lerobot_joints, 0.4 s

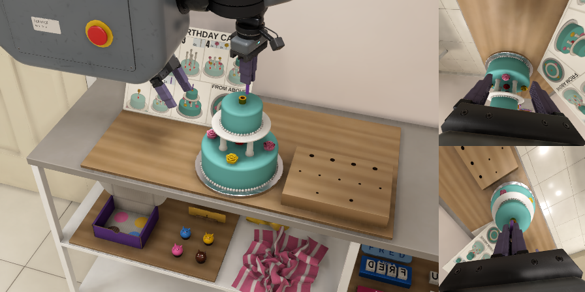R joints 92 46 -113 127 -72 -12 98, 343 -206 329, 0 0 -100, -94 33 0, 8. L joints 58 31 -95 95 -46 -8 43, 380 -2 207, -8 -51 -86, 99 -16 1, 80. Torso joints 731. Base. Camera -750 -444 1054, 73 21 -65, 28 -96 1
{"right_j1.pos": 91.5, "right_j2.pos": 46.0, "right_j3.pos": -113.0, "right_j4.pos": 127.2, "right_j5.pos": -71.9, "right_j6.pos": -12.2, "right_j7.pos": 98.4, "right_grip.pos": 9, "left_j1.pos": 57.8, "left_j2.pos": 30.6, "left_j3.pos": -95.0, "left_j4.pos": 95.5, "left_j5.pos": -45.6, "left_j6.pos": -8.0, "left_j7.pos": 43.4, "left_grip.pos": 85, "t1.pos": 730.7, "forward.pos": 0.0, "left.pos": 0.0, "turn_left.pos": 0.0}

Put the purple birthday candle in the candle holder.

{"right_j1.pos": 91.9, "right_j2.pos": 43.5, "right_j3.pos": -113.7, "right_j4.pos": 126.2, "right_j5.pos": -70.9, "right_j6.pos": -11.8, "right_j7.pos": 99.7, "right_grip.pos": 8, "left_j1.pos": 58.0, "left_j2.pos": 30.8, "left_j3.pos": -94.9, "left_j4.pos": 95.9, "left_j5.pos": -45.8, "left_j6.pos": -8.1, "left_j7.pos": 43.7, "left_grip.pos": 85, "t1.pos": 728.1, "forward.pos": 0.0, "left.pos": 0.0, "turn_left.pos": 0.0}
